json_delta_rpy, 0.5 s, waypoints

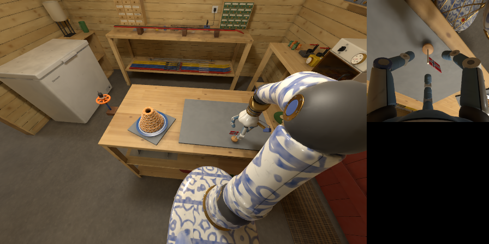R 401 -110 977, 0 0 -100, -20 98 0, 65, tips 0 -39 146, 36 20 146, -36 21 146. Base. Head 6 53. Camera 14 158 1528, 60 6 -80, 10 -100 0

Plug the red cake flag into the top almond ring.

{"arm": {"position": {"x": -2.0, "y": -0.2, "z": -72.0}, "rotation": {"roll": -0.2, "pitch": -0.2, "yaw": 0.0}, "grip": 0.33, "thumb": {"thumb_x": 0.0, "thumb_y": 8.0, "thumb_z": -1.5}, "index": {"index_x": -10.1, "index_y": -5.5, "index_z": -1.5}, "middle": {"middle_x": 9.6, "middle_y": -6.1, "middle_z": -1.5}}, "base": {"forward": 0.0, "left": 0.1, "turn_left": 0.0}, "head": {"pan": -0.1, "tilt": 0.0}}
